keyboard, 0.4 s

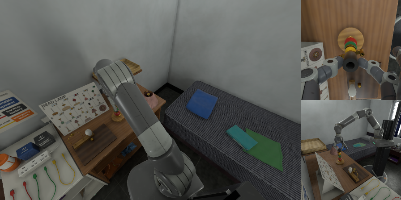R -301 663 615, 0 100 0, 66 0 -75, 28, tips 0 -27 176, 30 95 176, 0 24 178, -30 97 176. Base. Camera 1650, 0 73 69, 100 0 0

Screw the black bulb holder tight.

> z15 thumb 0 -9 1 index 0 16 -9 middle 0 8 0 ring 0 15 -9
